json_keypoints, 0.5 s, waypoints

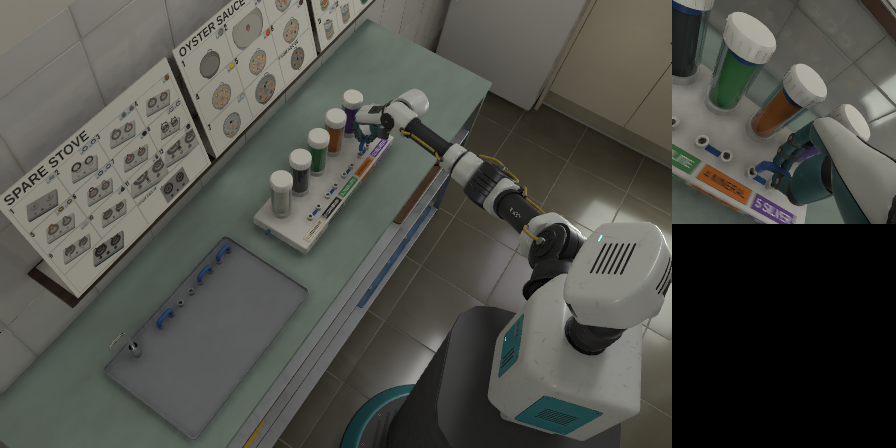R 465 -667 104, 0 0 -100, 96 -28 0, 5, tips 14 36 124, 23 56 125, 7 57 125, -10 43 56, -22 42 51. Base. Camera 337 449 1485, 8 -51 -86, -96 -28 8
{"arm": {"points": [464.6, -666.5, 224.2, 452.4, -663.2, 104.2, 476.9, -670.5, 104.2], "thumb": [14.1, 36.2, 123.7], "index": [22.5, 56.3, 125.0], "middle": [7.3, 57.0, 125.2], "ring": [-9.9, 43.0, 56.2], "little": [-21.9, 41.8, 51.1]}, "base": [0.0, 0.0, 0.000]}

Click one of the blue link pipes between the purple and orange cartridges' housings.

{"arm": {"points": [457.7, -664.8, 217.7, 452.4, -662.7, 97.4, 471.2, -669.3, 98.1], "thumb": [15.9, 59.1, 113.9], "index": [20.7, 43.9, 120.1], "middle": [5.0, 45.2, 119.2], "ring": [-10.0, 43.2, 56.1], "little": [-21.5, 41.8, 51.1]}, "base": [-0.7, -0.4, 0.000]}
